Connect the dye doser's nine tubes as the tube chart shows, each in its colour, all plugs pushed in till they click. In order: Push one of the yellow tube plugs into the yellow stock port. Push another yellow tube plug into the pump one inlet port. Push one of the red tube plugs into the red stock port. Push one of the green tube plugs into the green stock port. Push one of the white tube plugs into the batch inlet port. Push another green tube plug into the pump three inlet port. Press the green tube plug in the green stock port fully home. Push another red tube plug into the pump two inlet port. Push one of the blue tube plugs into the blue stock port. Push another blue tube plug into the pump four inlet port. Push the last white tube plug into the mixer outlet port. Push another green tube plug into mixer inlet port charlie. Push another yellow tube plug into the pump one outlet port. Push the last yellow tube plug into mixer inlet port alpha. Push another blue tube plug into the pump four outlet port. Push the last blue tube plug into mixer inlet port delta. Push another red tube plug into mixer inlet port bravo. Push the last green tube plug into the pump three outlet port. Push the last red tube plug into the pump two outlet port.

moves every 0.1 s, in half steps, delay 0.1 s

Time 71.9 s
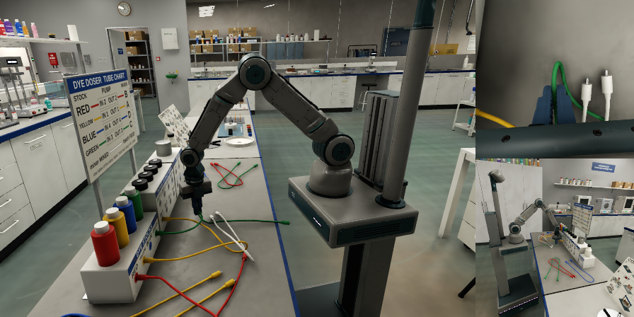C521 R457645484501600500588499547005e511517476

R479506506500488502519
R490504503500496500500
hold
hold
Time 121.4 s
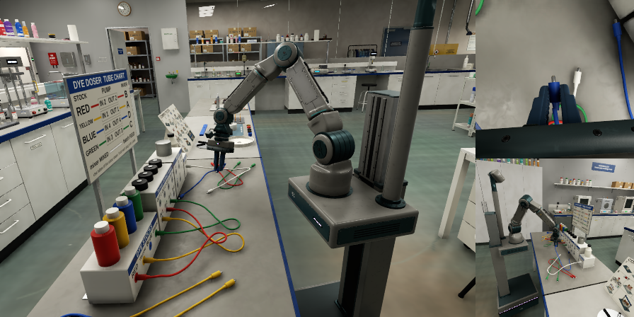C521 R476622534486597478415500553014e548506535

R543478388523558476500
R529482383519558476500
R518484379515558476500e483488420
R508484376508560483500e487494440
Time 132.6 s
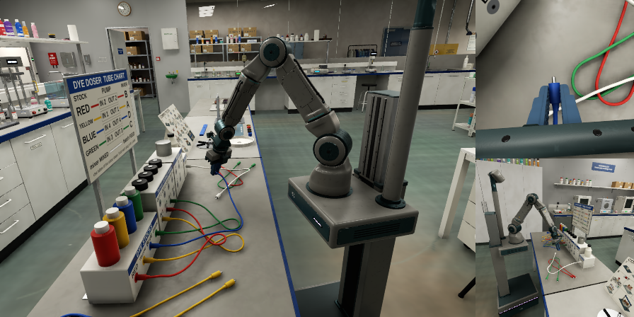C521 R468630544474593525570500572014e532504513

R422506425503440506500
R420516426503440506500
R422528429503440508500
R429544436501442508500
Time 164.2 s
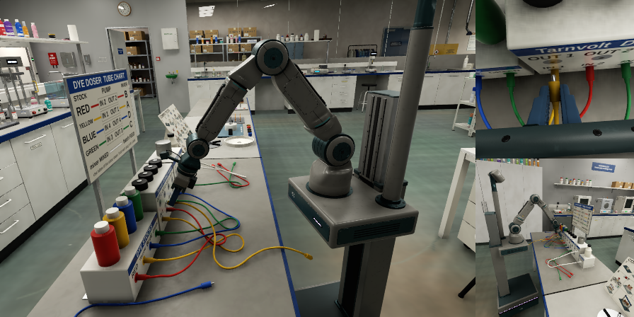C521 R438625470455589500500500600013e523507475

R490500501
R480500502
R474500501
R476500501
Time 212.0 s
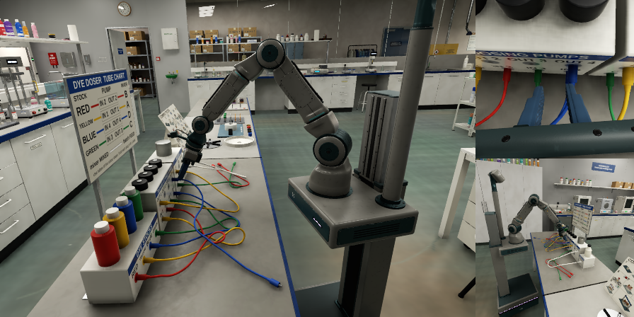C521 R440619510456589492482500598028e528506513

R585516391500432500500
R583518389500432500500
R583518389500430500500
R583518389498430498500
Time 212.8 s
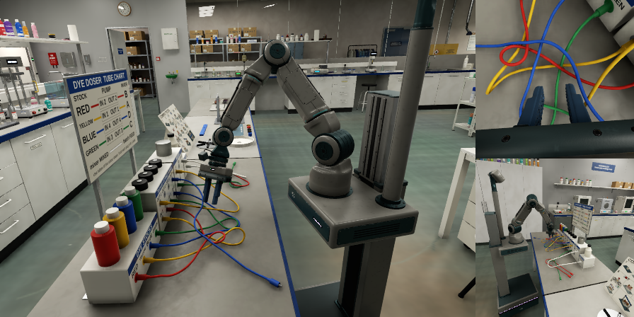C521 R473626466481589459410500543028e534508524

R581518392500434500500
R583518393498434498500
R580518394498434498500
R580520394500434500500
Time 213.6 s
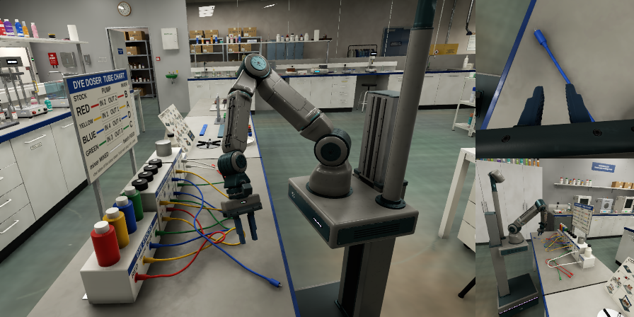C521 R506634423521589460412500453028e512519509

R573532404500440500500
R559532424500454500500
R540528450500470500500
R521516476
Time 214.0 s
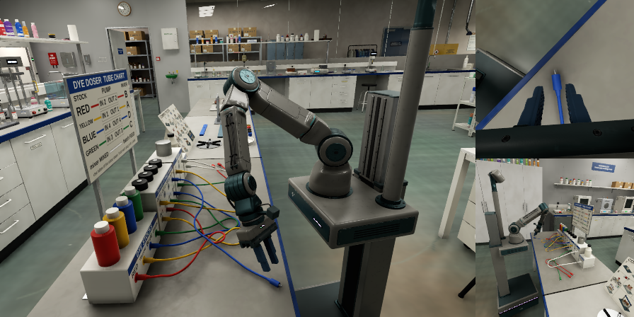C521 R519641405534589471435500424028e501528489

hold
hold
hold
hold
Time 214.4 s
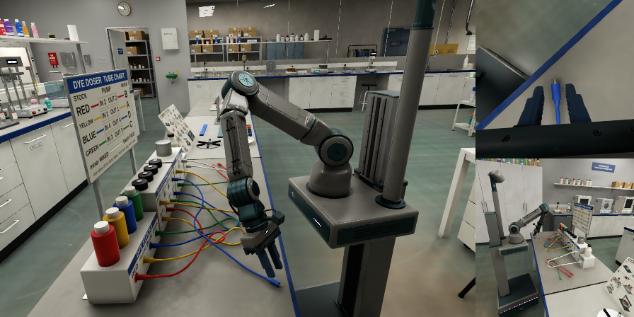C521 R521642403535589472438500422028e500531485

R498518500
R498536500
R498546500
R500540500
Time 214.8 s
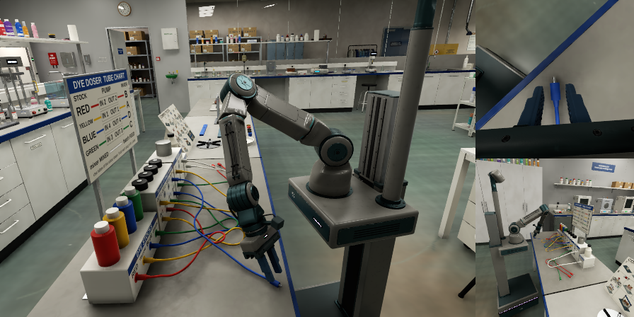C521 R520647403535589472438500422028e498533484

R500528502
R500516502
R500506500
hold
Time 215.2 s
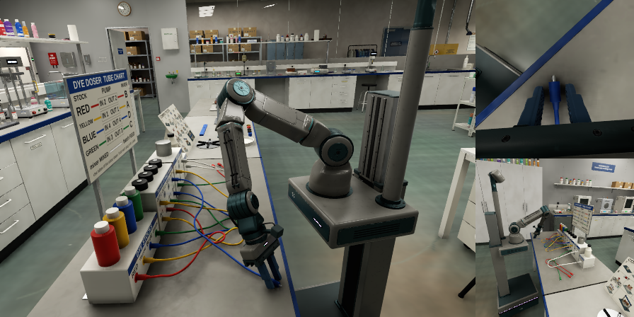C521 R520652403535589472438500422028e496536481

R500500500
R500500500500500500472
hold
hold
hold
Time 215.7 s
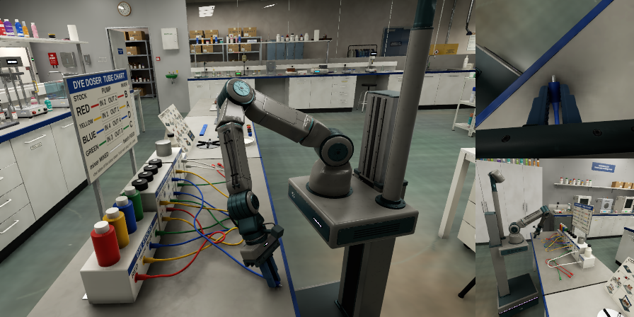C521 R520652403535589472438500422014e496536481

hold
hold
R498480504500502500500
R493458509500506500500
R485424526500514500500
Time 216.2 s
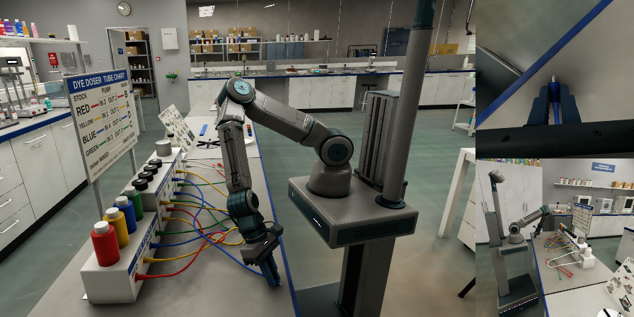C521 R520649404535589472437500422014e497536482

R477402542500520500500
R472390553500526500500
R471392559500528498500
R468400569500530498500
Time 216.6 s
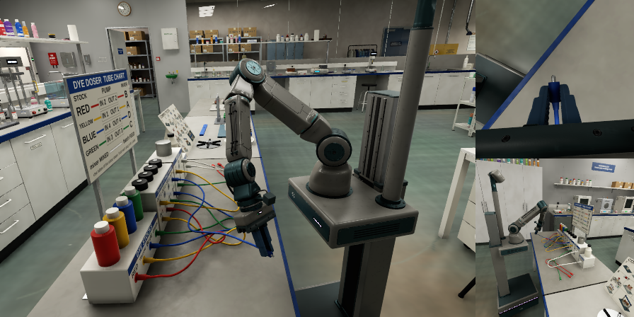C521 R515630412530590467426500433014e506522496

R465410581498528498500
R465424595498528498500
R466436605500530498500
R467448611500530500500
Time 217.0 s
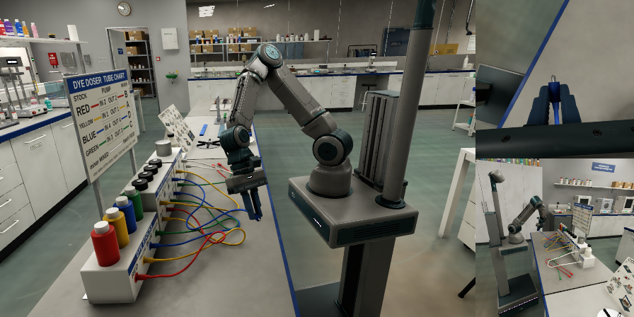C521 R508612429523589461414500450014e523511515

R469456615500530500500
R468464619500530498500
R470470621500528498500
R470474621500528500500
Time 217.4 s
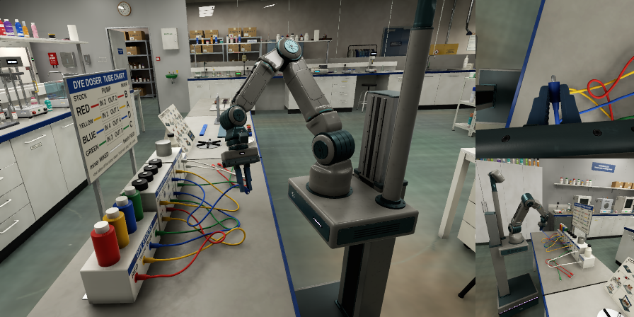C521 R502604453514589457405500469014e543506531

R470478623500530500500
R470484623502532500500
R468486625502532500500
R468490625502538500500
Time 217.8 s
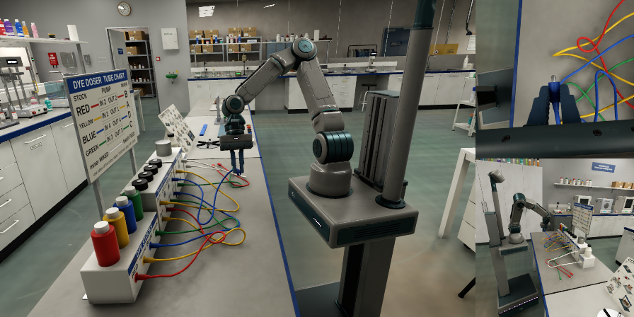C521 R496599478504589455401500490014e560506541

R466492625500546500500
R462498624500552500500
R458502624500554500500
R452508623502556500500
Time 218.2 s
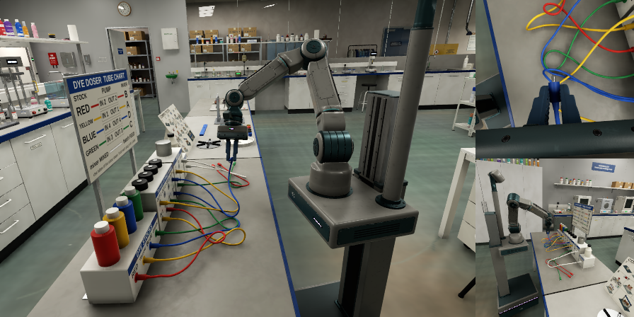C521 R489598503490589455403500522014e572507545

R448514621502558500500
R444526616502558500500
R439536612500558500500
R432548603500558500500
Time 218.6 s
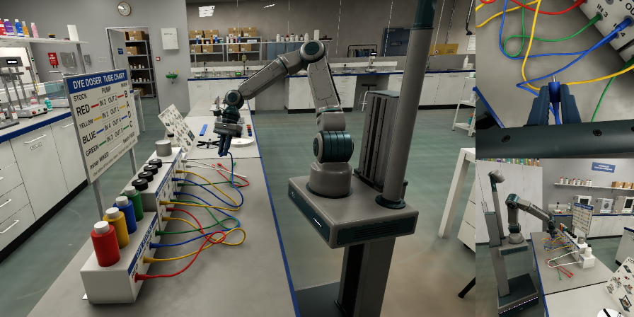C521 R479602528474589463419501559014e573508546

R425558594502558502500
R422568584504558502500
R419574575502558500500
R417582559502558500500
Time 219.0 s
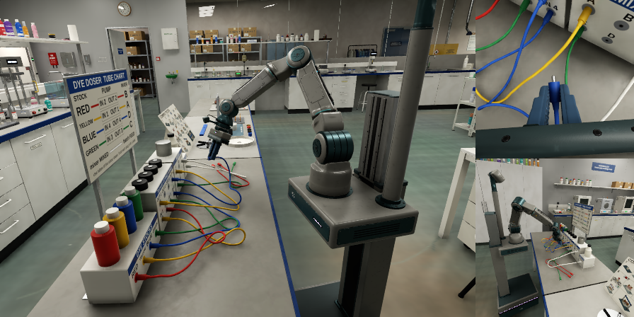C521 R465614547461589476449501586013e562513550

R415588543502556500500
R413592524502554502500
R414590512502550502500
R423572505502538500500
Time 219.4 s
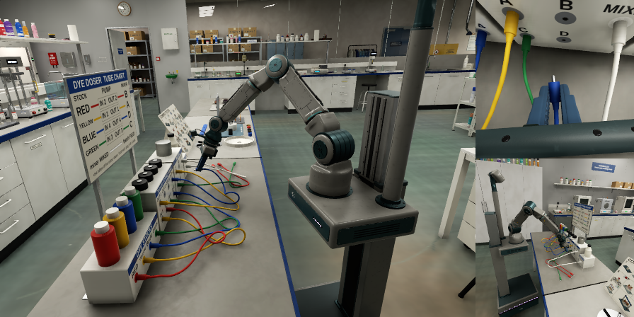C521 R448633555455589492485501599013e542520548

R439548501502524500500
R464522498
hold
hold
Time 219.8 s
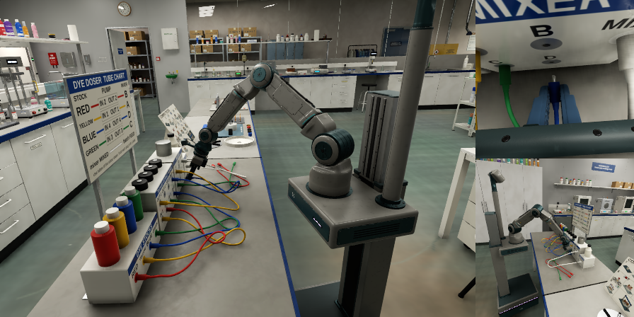C521 R437641556455589500500500600013e526527542

hold
hold
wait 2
R490502499
R478504500500502500500
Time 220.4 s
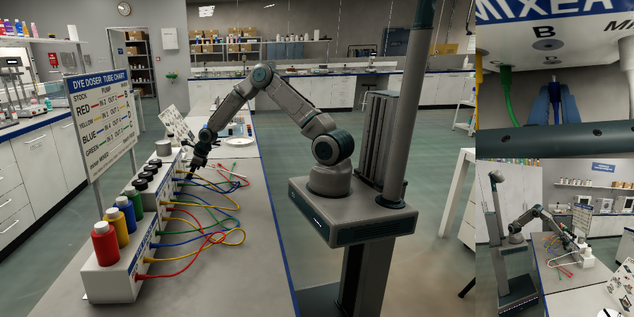C521 R437641556455589500500500600013e525527542

R474504499
R476502499
R480498500
R480500500
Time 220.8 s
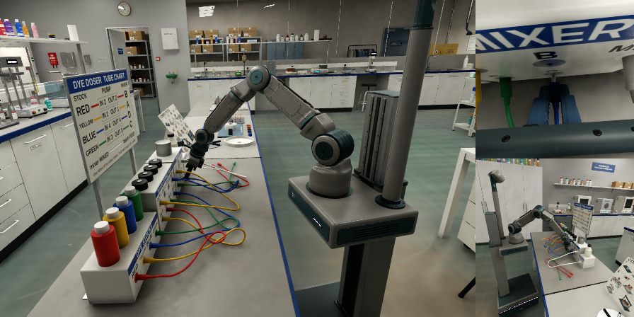C521 R433642556455589500501500600014e522529541

R476500501
R472500501
R472500501
R482500502
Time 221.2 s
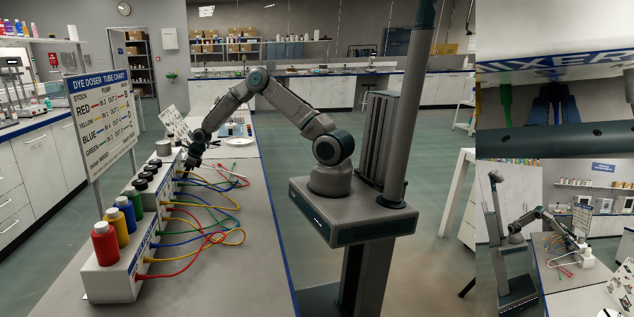C521 R431642556456590500500501600014e520531540

R492500501
R500500500
R504500500
hold
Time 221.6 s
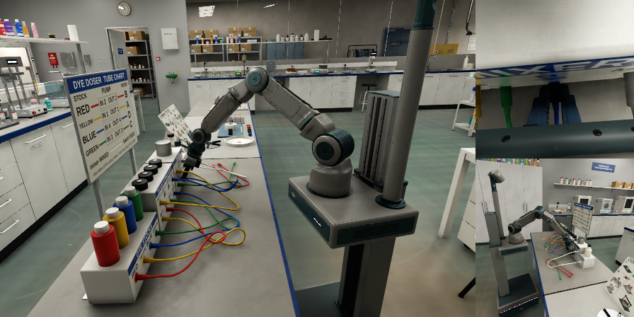C521 R431642556455590500501500600014e521530540

hold
R502500500500500500515
hold
hold
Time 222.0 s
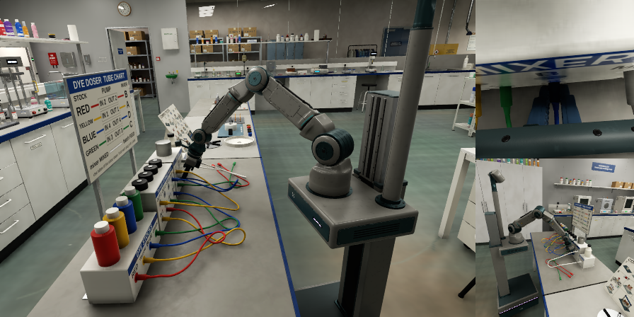C521 R431642556455589500501500600021e521530540

hold
R500496500
R504478498
R510458501
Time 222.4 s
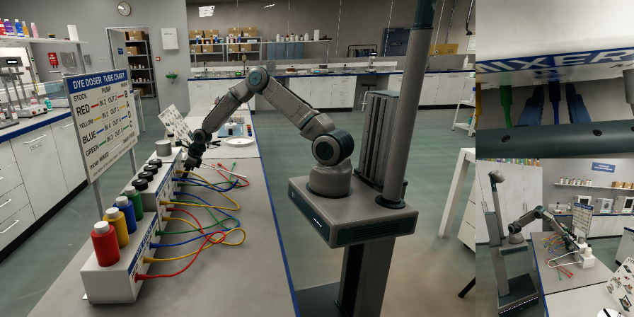C521 R431641556455589500501500600029e521530540

R525440507500510500500
R540432517500520500500
R555426528500530500500
R562430543500534500500
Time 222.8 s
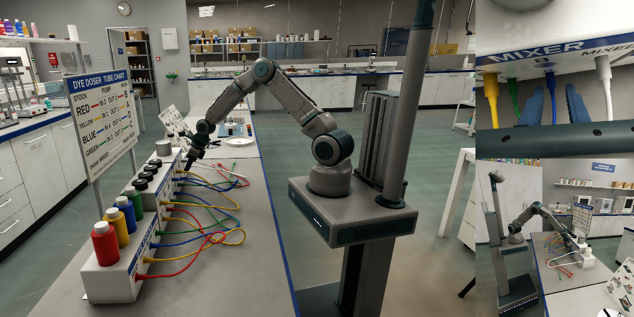C521 R437629558455589504510500600029e526521537

R559446561500536500500
R554468575500536500500
R551492596498538500500
R552510613498542498500
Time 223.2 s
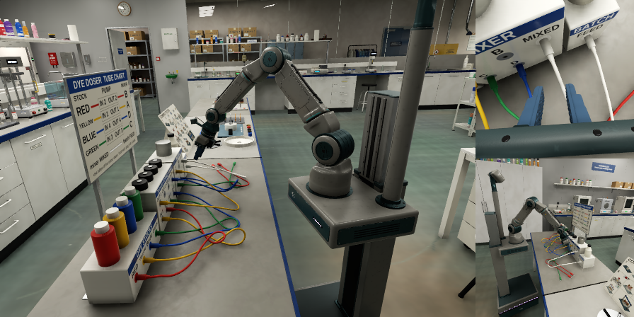C521 R449620571457589516534500594029e534511531

R549528620500546498500
R543542618502546500500
R539550617502546500500
R541552619500546500500
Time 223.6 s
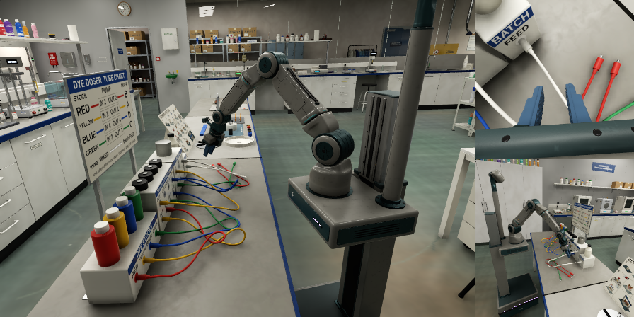C521 R459626595464589528562500578029e532515535

R539554617500546500500
R537554613502544500500
R530548592502536500500
R523540565500526500500
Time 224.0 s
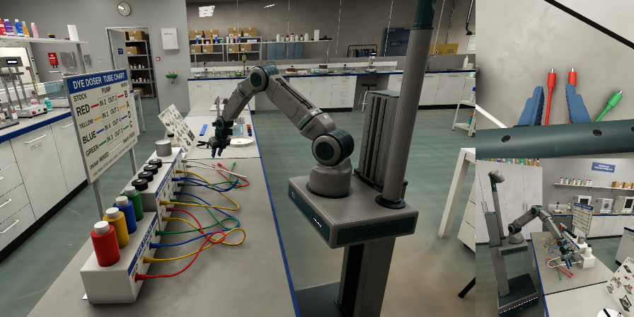C521 R467637618475589537583500555029e525527541

R512526536500514500500
R506516515
hold
R500502500
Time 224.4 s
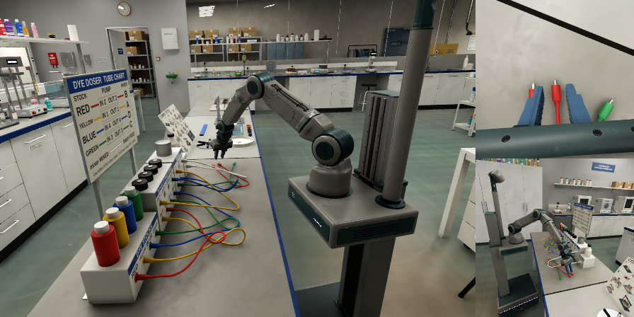C521 R469642625478589539588500548029e522534545

hold
hold
R500514498498500500500
R502532496496500498500
R502550498496502498500
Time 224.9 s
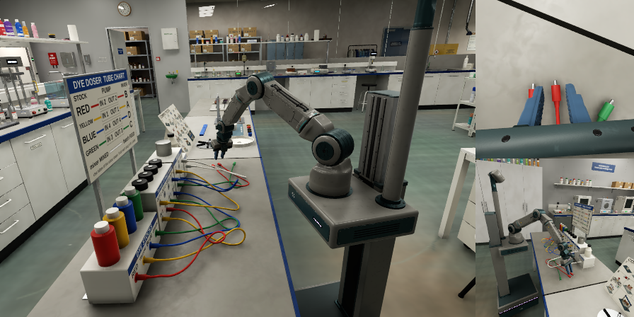C521 R469643625478589539588500548029e522535545

R500554500496502498500
R500538498
hold
hold
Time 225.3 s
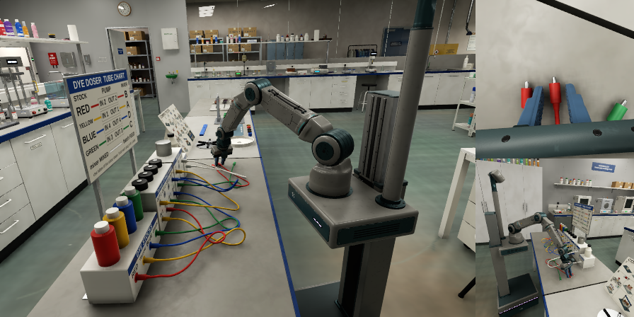C521 R469652624480591537588500547029e519541548

R500498500500498500472
hold
R502500500500500500500
hold
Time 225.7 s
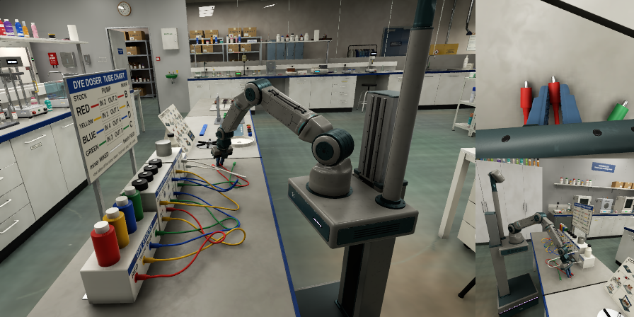C521 R469652624480591537588500548014e520541548

R500500500
hold
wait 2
R500476498500494500500
R499448494500486500500
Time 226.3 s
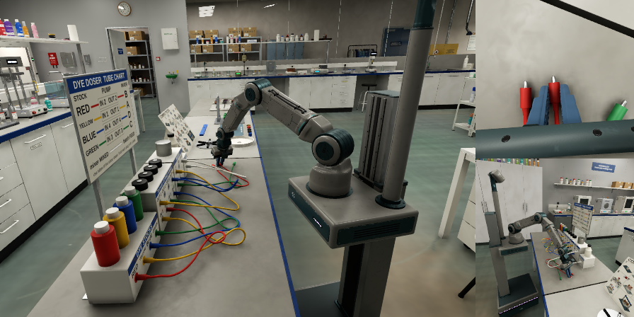C521 R469652624480591537588500548014e520541548

R498412484502468500500
R497394473502452500500e585424514
R496386463502442500500e599424515
R495390455500440502500e594436509
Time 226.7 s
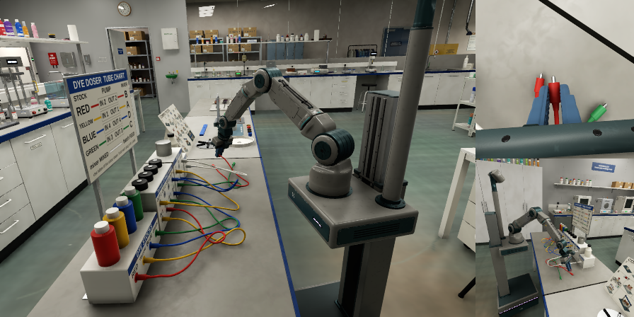C521 R469634621471590532574499568014e529530548

R487404434500440502500e581444499
R483414416500442502500
R481428399500452500500
R476442391498464500500
